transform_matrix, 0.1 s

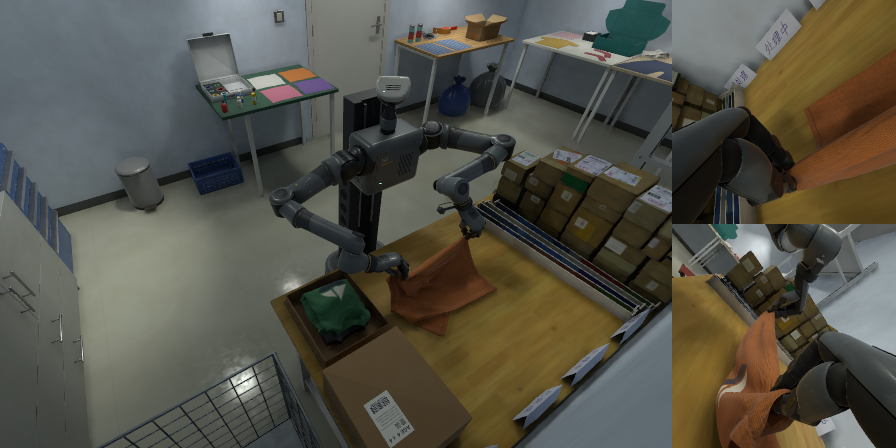R 498 -257 135, 34 43 -84, 10 87 49, 0, tips 15 40 124, 24 52 125, 6 53 125, -13 48 121. L 503 69 163, -16 21 -96, -96 -25 11, 0, tips 15 -38 124, 24 -52 125, 6 -52 125, -13 -47 121. Base. Camera 1048 -860 1103, -63 38 -68, 52 85 0
right matrix: -0.935 0.102 0.338 0.498 0.250 0.868 0.429 -0.257 -0.250 0.486 -0.837 0.135; gripper: 0.000; thumb: 0.015 0.040 0.124; index: 0.024 0.052 0.125; middle: 0.006 0.053 0.125; ring: -0.013 0.048 0.121
left matrix: 0.222 -0.961 -0.163 0.503 -0.945 -0.253 0.208 0.069 -0.241 0.108 -0.964 0.163; gripper: 0.000; thumb: 0.015 -0.038 0.124; index: 0.024 -0.052 0.125; middle: 0.006 -0.052 0.125; ring: -0.013 -0.047 0.121
base: 0.000 0.000 0.000

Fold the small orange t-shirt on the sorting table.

right matrix: -0.950 0.133 0.282 0.472 0.244 0.879 0.410 -0.256 -0.193 0.458 -0.868 0.113; thumb: 0.021 0.072 0.109; index: 0.022 0.032 0.116; middle: 0.006 0.043 0.120
left matrix: 0.243 -0.946 -0.215 0.477 -0.937 -0.286 0.198 0.070 -0.249 0.154 -0.956 0.141; thumb: 0.021 -0.068 0.110; index: 0.023 -0.033 0.117; middle: 0.006 -0.043 0.120; ring: -0.012 -0.047 0.121
